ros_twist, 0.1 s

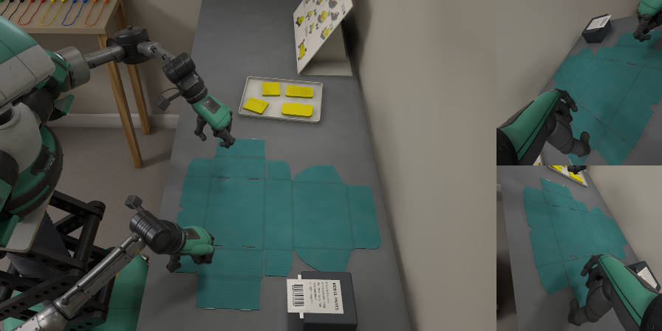R 483 -190 64, -12 -9 -99, 75 65 -15, 31, tips 15 15 112, 16 78 110, 6 43 74, -10 40 66, -21 39 59. L 517 126 127, -7 5 -100, -90 43 8, 26, tips 16 -17 115, 17 -73 107, 6 -44 73, -10 -40 65, -21 -39 59. Base. Camera 638 -731 973, -2 68 -73, 100 3 -1

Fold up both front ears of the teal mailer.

right_twist: {linear: {x: 0.001, y: 0.003, z: -0.052}, angular: {x: 0.00, y: 0.00, z: 0.00}}
right_gripper: {position: 0.027}
right_thumb: {thumb_x: -0.003, thumb_y: -0.093, thumb_z: 0.006}
right_index: {index_x: -0.007, index_y: 0.073, index_z: -0.014}
right_middle: {middle_x: 0.000, middle_y: 0.000, middle_z: 0.031}
right_ring: {ring_x: 0.000, ring_y: 0.000, ring_z: 0.028}
right_little: {little_x: -0.002, little_y: 0.000, little_z: 0.011}
left_twist: {linear: {x: -0.043, y: 0.104, z: -0.087}, angular: {x: 0.04, y: 0.12, z: -0.55}}
left_gripper: {position: 0.030}
left_thumb: {thumb_x: 0.010, thumb_y: 0.009, thumb_z: -0.016}
left_index: {index_x: -0.003, index_y: -0.026, index_z: -0.008}
left_middle: {middle_x: 0.000, middle_y: 0.000, middle_z: 0.000}
left_ring: {ring_x: 0.000, ring_y: 0.000, ring_z: 0.000}
left_little: {little_x: -0.010, little_y: -0.006, little_z: -0.001}
cmd_vel: {linear: {x: 0.000, y: 0.000}, angular: {z: 0.00}}
